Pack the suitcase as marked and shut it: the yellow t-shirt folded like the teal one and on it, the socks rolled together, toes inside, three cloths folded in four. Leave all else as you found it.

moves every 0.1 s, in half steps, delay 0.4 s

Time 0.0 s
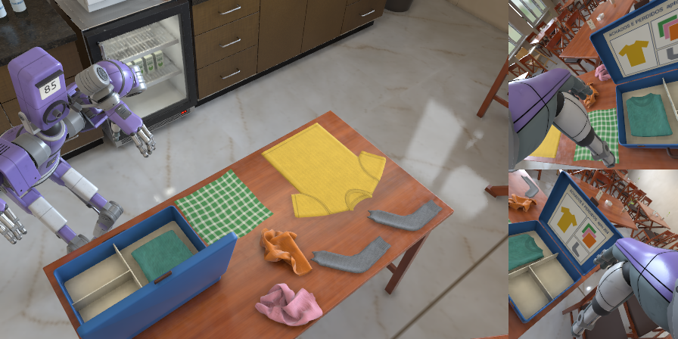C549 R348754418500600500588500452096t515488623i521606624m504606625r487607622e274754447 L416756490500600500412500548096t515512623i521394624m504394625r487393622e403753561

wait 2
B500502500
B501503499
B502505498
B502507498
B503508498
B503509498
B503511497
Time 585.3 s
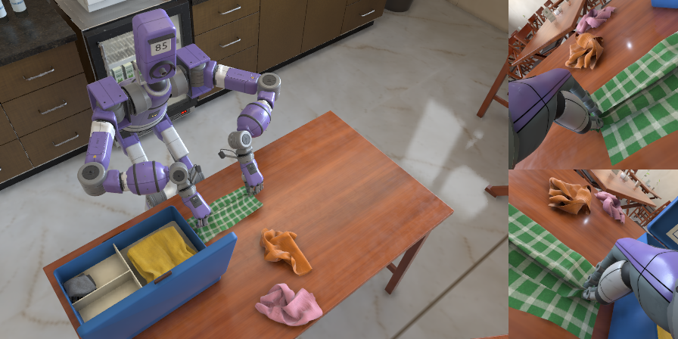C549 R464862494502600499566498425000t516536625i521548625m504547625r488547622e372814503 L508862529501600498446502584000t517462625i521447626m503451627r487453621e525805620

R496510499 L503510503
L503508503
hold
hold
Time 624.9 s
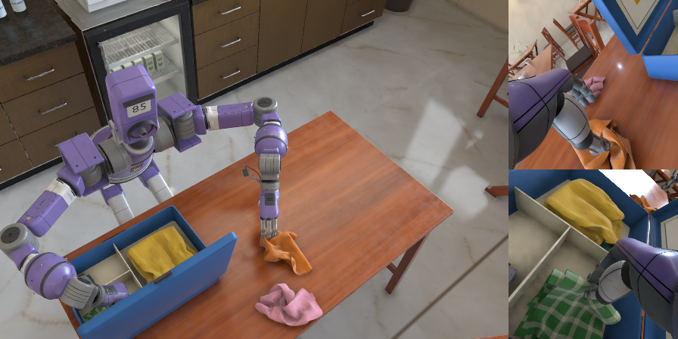C549 R402852407487599491578516560000t514537625i522549625m503548626r488546622e332808435 L520835473500600491496509600068t515495624i521412625m504412625r487411621e520798575

R515528510
R511528509
R509528510
R509522506
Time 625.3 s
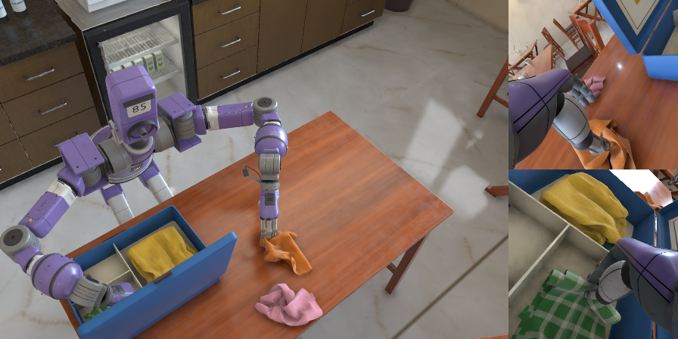C549 R406858409486599490578517560000t514537625i522549625m503548626r488546622e333809434 L520835473500600491496509600068t515495624i521412625m504412625r487411621e520797575

R505516504
R503510503
hold
hold
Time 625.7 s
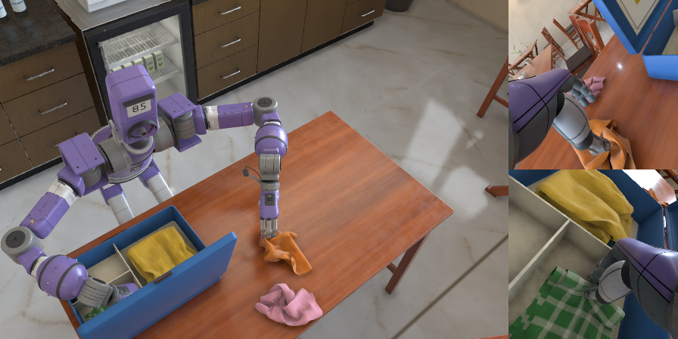C549 R408864411487599490578517560000t514537625i522549625m503548626r488546622e334811434 L520835473500600491496509600068t515495624i521412625m504412625r487411621e520797575

hold
R500498500t502513495i498493497m501497498r499502500
Rt501506497i499501499m501504499r499507500
R501498498t501498499i499508500m501510499r500513500
R501496498t501494500i499509500m500513500r500511500
R500494500t501492500i499513500m500512500r501507499
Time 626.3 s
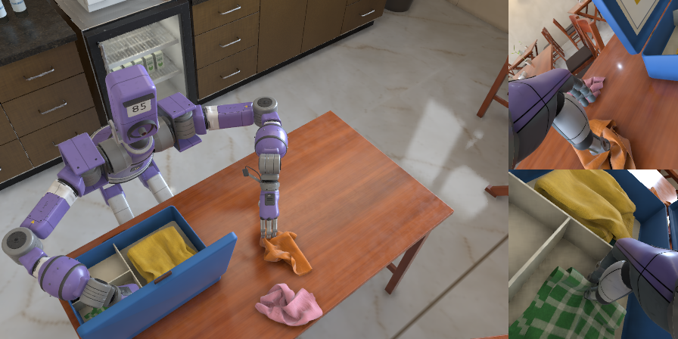C549 R408865411487599490578517560000t514537625i522549625m503548626r488546622e334811434 L520835473500600491496509600068t515495624i521412625m504412625r487411621e520797575

R501494503t500495500i500508500m500506500r500506500
R501492503i500504500m500502500
R502488501499500502500
R502484501
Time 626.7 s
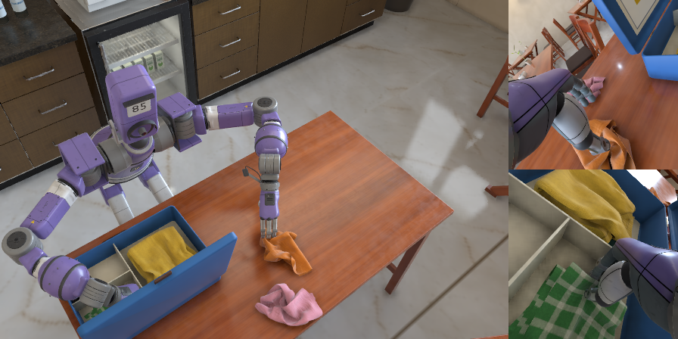C549 R409864411487599490578517560005t515536624i521555625m504556625r487557622e334811434 L520835473500600491496509600068t515495624i521412625m504412625r487411621e520797575

R504482501499500504500
R504478501497500503500
R501476503497500503500
R499486502
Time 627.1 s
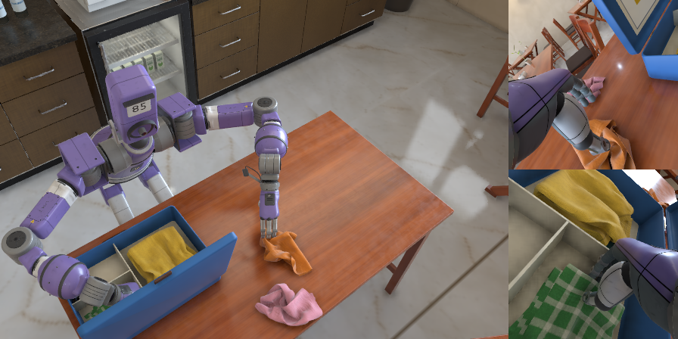C549 R409862412486598489578518560017t515531624i521563625m504563625r487563622e334810434 L520835473500600491496509600068t515495624i521412625m504412625r487411621e520797575

hold
hold
R500486500499500502500
R497472501499500504500
